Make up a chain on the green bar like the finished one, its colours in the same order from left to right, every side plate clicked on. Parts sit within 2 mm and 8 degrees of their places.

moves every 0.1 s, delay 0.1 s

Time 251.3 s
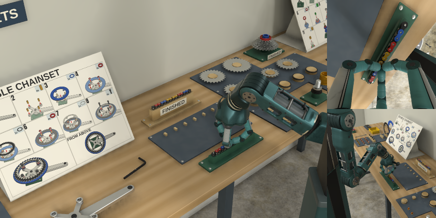C533 R550697501500600500561500420004t500489637i510506636m493504635e618662466

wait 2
R500499500
R500498500
R500496500
R500495500
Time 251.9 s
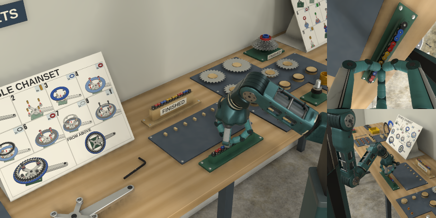C533 R550696501500600500560500420004t500489637i510506636m493504635e618662466

R497496503500504500500
R494498507500509500500
R488500514500517500500
R482500521500525500500
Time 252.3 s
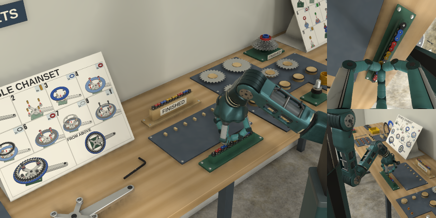C533 R547695504500600500549500413004t500489637i510506636m493504635e613662468

R477500526500532500500
R475500527500534500500
R478500524500530500500
R484501519501523500500
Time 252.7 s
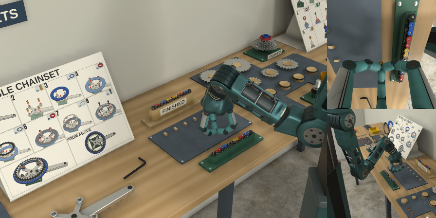C533 R537695515500600499505499400004t500489637i510506636m493504635e596660475

R491504511501514500500
R496509505500507500500
R499514501
R500517500
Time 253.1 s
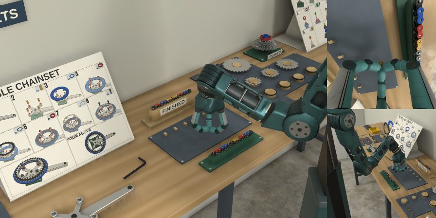C533 R535699518500600500490500400004t500489637i510506636m493504635e592658477

R500518500
R500517500
R500513500i496499498
R500508499
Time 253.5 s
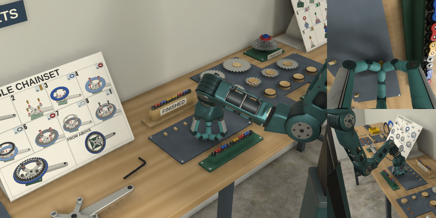C533 R534706518500600500491500400004t500489637i510506636m493504635e593659476

hold
hold
hold
hold
hold
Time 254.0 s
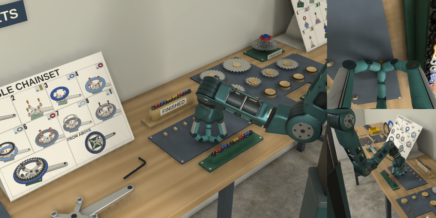C533 R534706518500600500491500400004t500488637i510506636m493504635e593659476

Rt500501500i498500499
Rt500500499i499500500
Rt500499500i501501500m499501500
Rt500498500i502501500m498501500
Rt500497500i503502500m497502500
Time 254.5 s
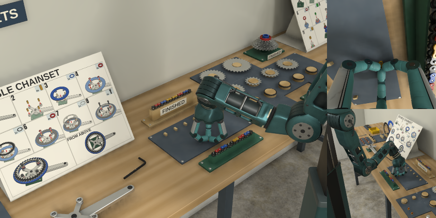C533 R535706518500600500491500400005t500488636i510506636m492504635e593659476

Rt500496500i503502500m497502500
Rt500491500i506504500m493504501
Rt500492500m493504501
Rt500493500
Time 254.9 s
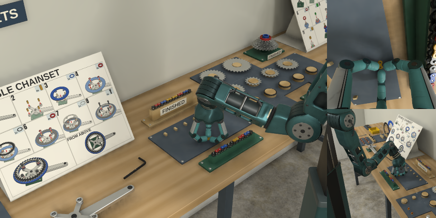C533 R535707518500600500491500400016t500482636i514508636m487507635e593659476

Rt500498500
Rt500501500
hold
Rt500502500
R500498500
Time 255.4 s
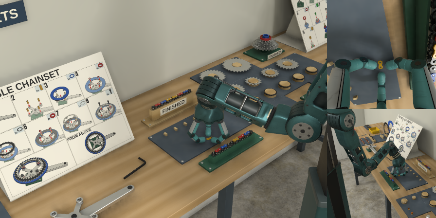C533 R534707518500600500491500400023t500479636i517510636m483510636e593659476

R500494501500498500500
R501491501500494500500
R501491501500485500500
R501493501500474500500
